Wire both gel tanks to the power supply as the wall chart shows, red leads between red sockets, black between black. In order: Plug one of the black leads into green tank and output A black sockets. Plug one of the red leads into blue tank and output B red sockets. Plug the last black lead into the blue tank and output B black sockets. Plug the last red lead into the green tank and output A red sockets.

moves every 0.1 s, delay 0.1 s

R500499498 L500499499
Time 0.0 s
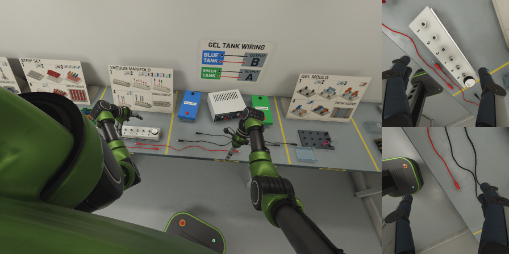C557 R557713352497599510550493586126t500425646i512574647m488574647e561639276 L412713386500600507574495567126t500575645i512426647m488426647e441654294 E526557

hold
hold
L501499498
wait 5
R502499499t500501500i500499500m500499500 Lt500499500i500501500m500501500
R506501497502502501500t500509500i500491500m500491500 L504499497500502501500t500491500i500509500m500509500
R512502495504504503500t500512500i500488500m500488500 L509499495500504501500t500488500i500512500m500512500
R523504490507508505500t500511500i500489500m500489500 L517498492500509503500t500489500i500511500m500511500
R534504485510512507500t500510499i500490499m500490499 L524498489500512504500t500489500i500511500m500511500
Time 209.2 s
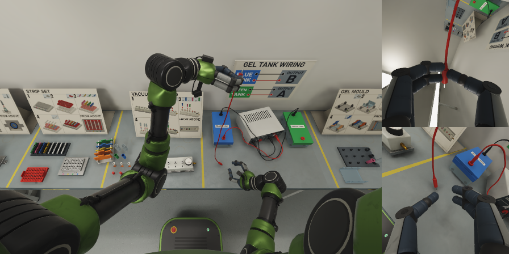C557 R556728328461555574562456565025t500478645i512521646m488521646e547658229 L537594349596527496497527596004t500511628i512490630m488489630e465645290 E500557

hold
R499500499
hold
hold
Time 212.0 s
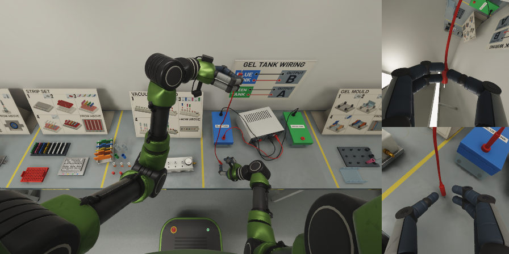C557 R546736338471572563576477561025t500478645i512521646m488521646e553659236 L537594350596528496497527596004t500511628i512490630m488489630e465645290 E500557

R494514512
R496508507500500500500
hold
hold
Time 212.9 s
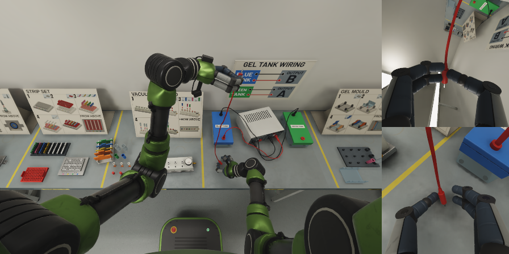C557 R544740341471572563576477561025t500478645i512521646m488521646e555659240 L537594349596528496497527596004t500511628i512490630m488489630e465645290 E500557

hold
hold
hold
hold
hold
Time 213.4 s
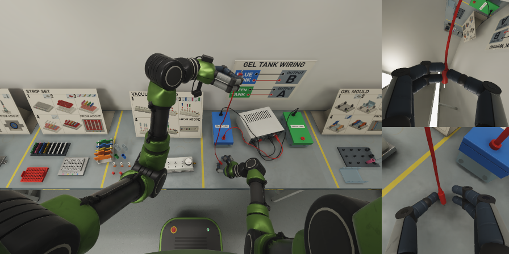C557 R544740341471572563576477561025t500478645i512521646m488521646e555659240 L537594349596528496497527596004t500511628i512490630m488489630e465645290 E500557

R500499498502499500500
R500499497504497501500
R500499496506495501500
R500499496507494502500
R500498495507495502500
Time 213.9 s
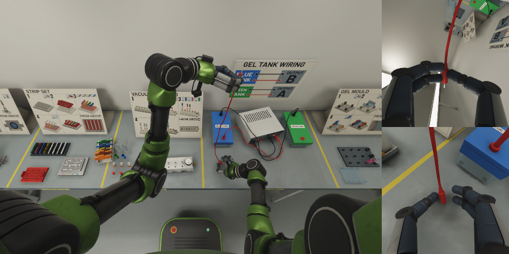C557 R544740340468568566574474563025t500478645i512521646m488521646e555659240 L537594349596528496497527596004t500511628i512490630m488489630e465645290 E500557

R500498496506495502500
hold
hold
hold
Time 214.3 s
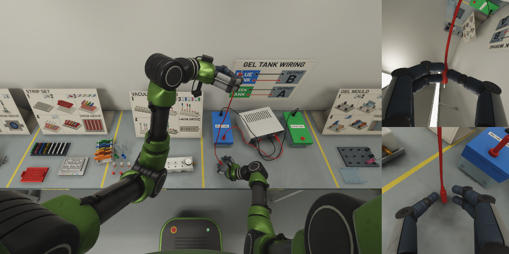C557 R544739340464564568571472565025t500478645i512521646m488521646e554659240 L537594349596528496497527596004t500511628i512490630m488489630e465645290 E500557

hold
R498499498501499499500t500504500i500496500m500496500
R496499497501499498500t500505500i500495500
Rm500495500
R497499498t500505500i500495500m500495500
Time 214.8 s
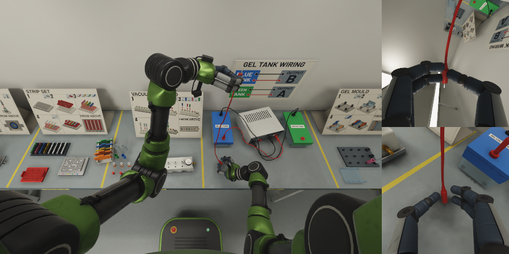C557 R544739339464564568570471565017t500482645i512517647m488517646e554659239 L537594349596528496497527596004t500511628i512490630m488489630e465645290 E500557

R498499498t500505500i500495500m500495500
Rt500505500i500495500m500495500
Rt500505500i500495500m500495500
Rt500500501i500495500m500495500
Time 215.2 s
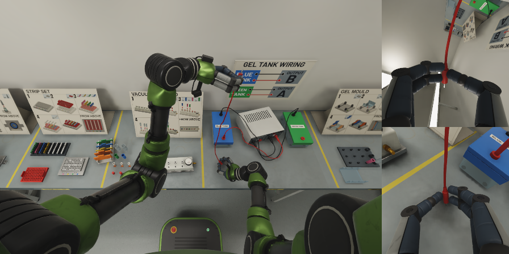C557 R543739339464564568570471565008t500487646i512513647m488512647e554659238 L537594349596528496497527596004t500511628i512490630m488489630e465645290 E500557

Rt500504499i500497499m500497499
Rt500511495i500493497m500493497
Rt500518491i500489494m500489494
Rt500518491i500487494m500487494
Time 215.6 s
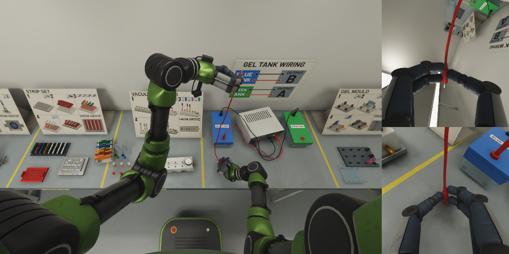C557 R543739339464564568570471565005t500489645i512511647m488511647e554659238 L537594349596528496497527596004t500511628i512490630m488489630e465645290 E500557

R499500499i500485494m500486494
hold
hold
R499496499i500485493 L496500504500499501500
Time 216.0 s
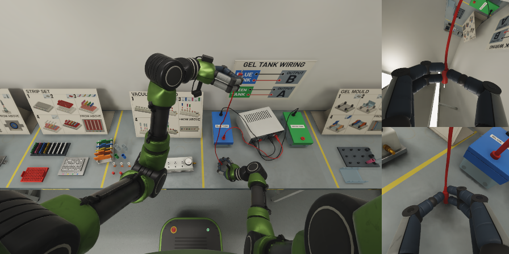C557 R543739339464564568570471565004t500490644i512511647m488511646e554659238 L537594349596528496497527596004t500511628i512490630m488489630e465645290 E500557

R499492500 L491501512501498502500
R499486501 L483503525501497503500
R499480502501500501500 L476504536502495504500
R502476502502502503500 L470504544502493505500
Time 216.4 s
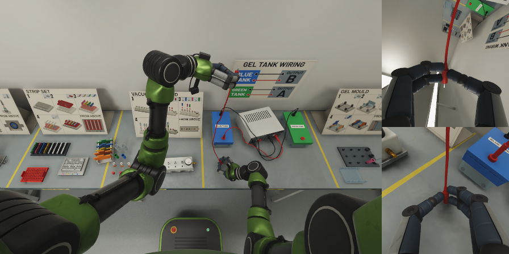C557 R543736339464564568570471565004t500490644i512511647m488511646e554659237 L533595356595530499493526596004t500511628i512490630m488489630e463643293 E500557

R505473501503504506500 L467504546502492506500
R510471500505506509500 L466502542502490507500
R515471498506509513500 L466500536502489508500
R519471496508510515500 L468496526502488509500
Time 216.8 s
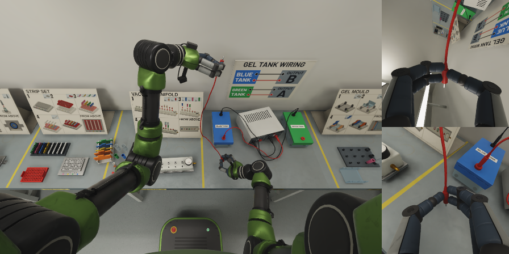C557 R546727340463558572576475560004t500490644i512511647m488511646e552659234 L523596371592537509482523595004t500511628i512490630m488489630e461640298 E500557

R521471495510512516500 L471494518502487510500
R521471495511512515500 L473492512501487509500
R521470495512512515500 L475491508500486509500
R521470494512513514500 L476490506499486509500
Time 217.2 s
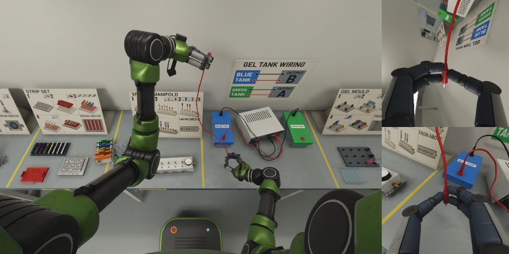C557 R553717339464543583587483547004t500490644i512511647m488511646e548658231 L513595377586546522466520592004t500511628i512490630m488489630e460637302 E500557

R520471493512513513500 L477491505499486509500
R519472492512514512500 L478491504499487508500
R518474492512513511500 L479492504499488507500
R514478493510511508500 L483493503499490506500
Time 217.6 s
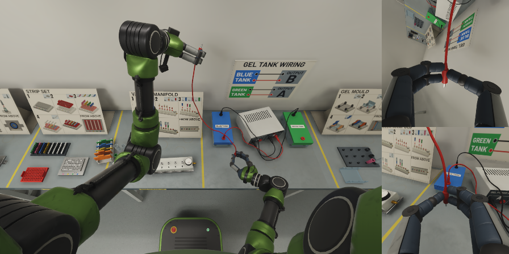C557 R560708337472527592595491531004t500490644i512511647m488511646e543657228 L506592379577554534451517585004t500511628i512490630m488489630e461635305 E500557

R510484494508508506500 L487495502499493504500
R505490497505505503500 L493497500499496503500
R503495498 L496499499
hold
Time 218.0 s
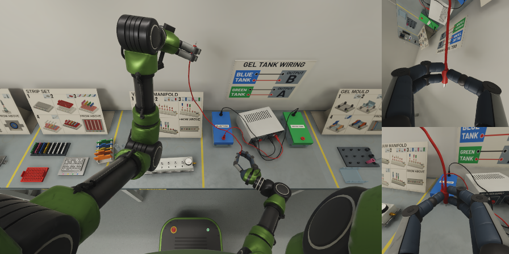C557 R562703336478519596597494524004t500490644i512511647m488511646e541657226 L503591380573558538445516582004t500511628i512490630m488489630e462633307 E500557

hold
hold
hold
hold
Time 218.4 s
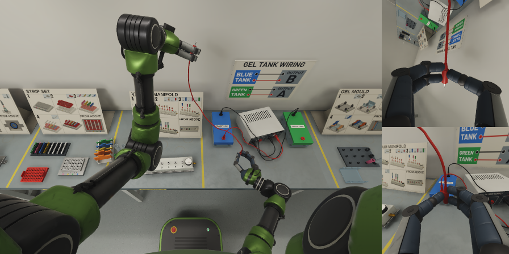C557 R563703336478519596597494523004t500490644i512511647m488511646e541657226 L503591380572558538445516582004t500511628i512490630m488489630e462633307 E500557

hold
B500497500
B502491501
R500500499t500515493i500484493m500486494 B504483502
B506476502
B508468503
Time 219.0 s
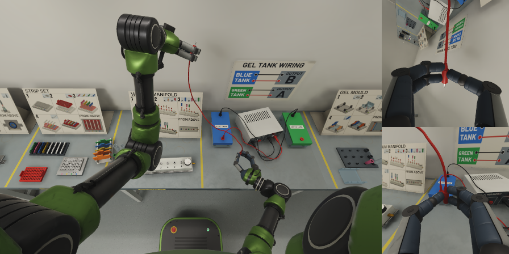C557 R564703336478519596597494523004t500490644i512511647m488511646e544657227 L503591380573557538445516582004t500511628i512490630m488489630e465633308 E500557

B510461503
B511454504
B512449505
B513444506
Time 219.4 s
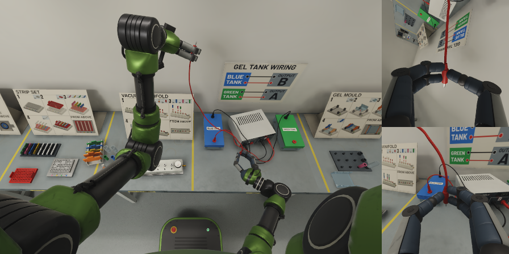C557 R563703336478519596597494523004t500490644i512511647m488511646e545657227 L503591380572558538445516582004t500511628i512490630m488489630e465633307 E500557

B515440506
B515437506
B516434506
B516433506
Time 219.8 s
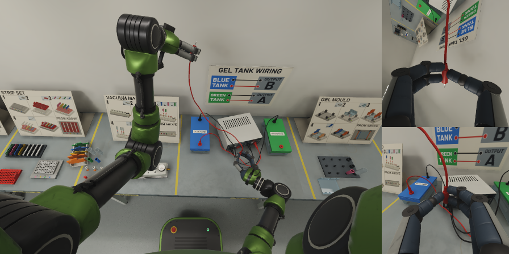C557 R563703336478519596597494523004t500490644i512511647m488511646e545657228 L503591380572558538445516582004t500511628i512490630m488489630e466633308 E500557

B517432506
B517433506
B516435506
B515438506
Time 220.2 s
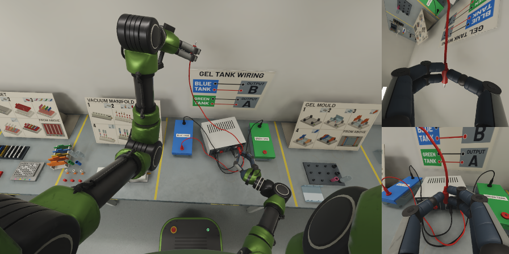C557 R562704336478519596597494524004t500490644i512511647m488511646e540657226 L502591380572558538445516582004t500511628i512490630m488489630e461633307 E500557

B514441506
B514445505
B512450505
B511456504
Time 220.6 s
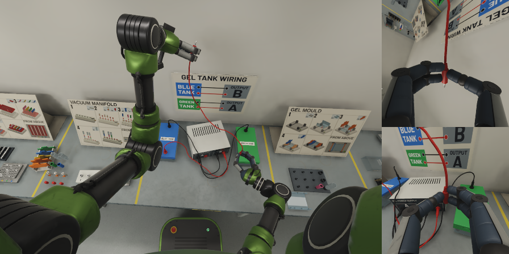C557 R562703336478519596597494524004t500490644i512511647m488511646e543657227 L502591380572558538445516582004t500511628i512490630m488489630e463633307 E500557

L497499499 B509462504
B507470503
B505477502
B504485501
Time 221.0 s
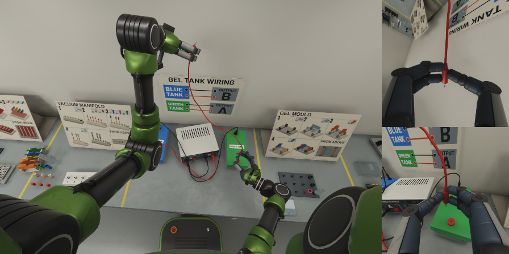C557 R562704336478519596597495524004t500490644i512511647m488511646e540657226 L502591380572558538445516582004t500511628i512490630m488489630e461633306 E500557

hold
hold
hold
hold
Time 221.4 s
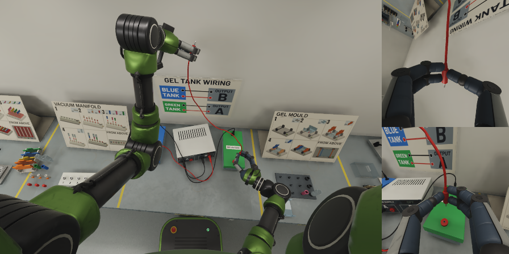C557 R562703336478519596597494524004t500490644i512511647m488511646e540657226 L502591380572558538445516582004t500511628i512490630m488489630e461633307 E500557

hold
hold
hold
hold
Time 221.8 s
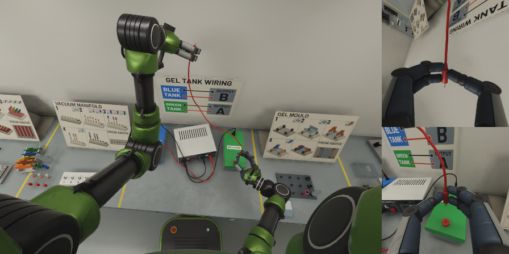C557 R563703336478519596597494523004t500490644i512511647m488511646e541657226 L503591380572558538445516582004t500511628i512490630m488489630e462633307 E500557

hold
Rt500514494i500484492
hold
R499501499 L499501498
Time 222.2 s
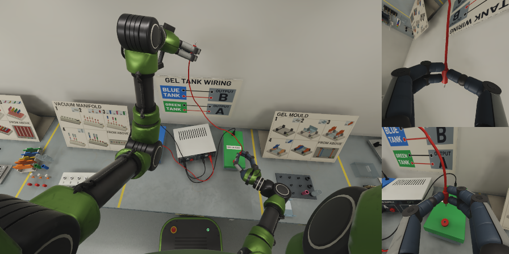C557 R563703336478519596597494523004t500489645i512511646m488511646e541657226 L503591380572558538445516582004t500511628i512490630m488489630e462633307 E500557

R499505499 L500505498499498502500
R499512499 L500513498498496504500
R499520499501499501500 L500523498497493508500
R499526498 L499533498496490510500
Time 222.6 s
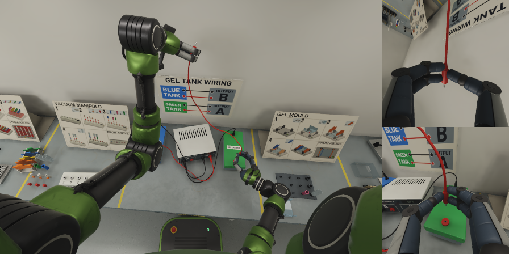C557 R562706336478519596597494524004t500489645i512511646m488510646e542657227 L502594380570560539442515580004t500511628i512490630m488489630e463634305 E500557

R499527498 L499538498495489513500
R499524498500501500500 L499538498495489513500
R499518498 L500531497496491511500
R499512498 L500522497497493508500
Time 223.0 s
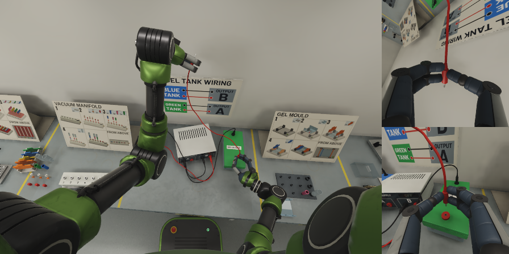C557 R562714336478518596597495524004t500489645i512511646m488510646e544658230 L502606380556571543432511572004t500511628i512490630m488489630e467638300 E500557

L499512498
R499502499
hold
hold
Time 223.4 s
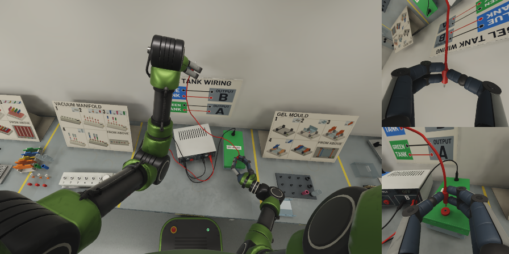C557 R562717336478518596597495523004t500489645i512511646m488510646e545658231 L502610380551574544428509569004t500511628i512490630m488489630e468638298 E500557

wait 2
R500503499
R500507499
R500510499500500499500
R500511499
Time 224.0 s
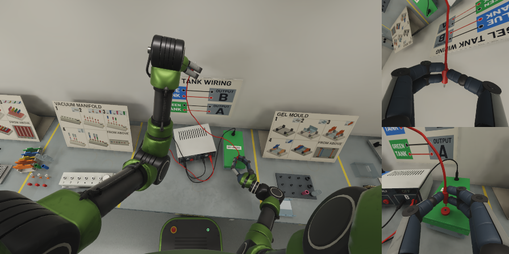C557 R562718336478518596597495523004t500489645i512511646m488510646e546658232 L502610380551574544428509569004t500511628i512490630m488489630e468638298 E500557

R500510499
R500508499
R499506499
R499507498
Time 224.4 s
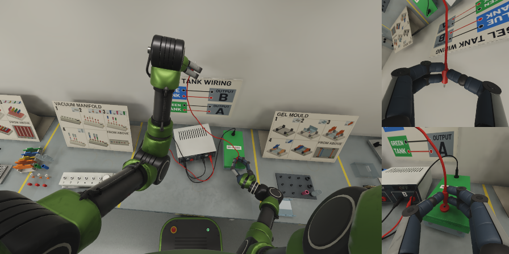C557 R562721336478517596597494523004t500489645i512511646m488510646e547659234 L502610380551574544428509569004t500511628i512490630m488489630e468638299 E500557

L500500499
hold
Rt500517491i500486494
hold
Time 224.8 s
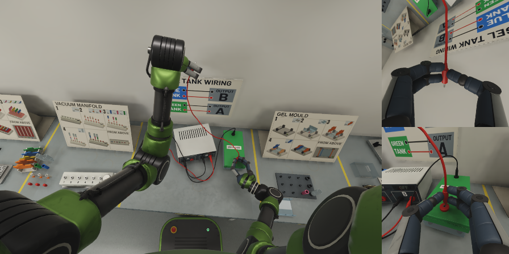C557 R563721337478517596597493523004t500489645i512511646m488510646e548659235 L502610380551574544428509569004t500511628i512490630m488489630e468639299 E500557

hold
hold
hold
R499504498
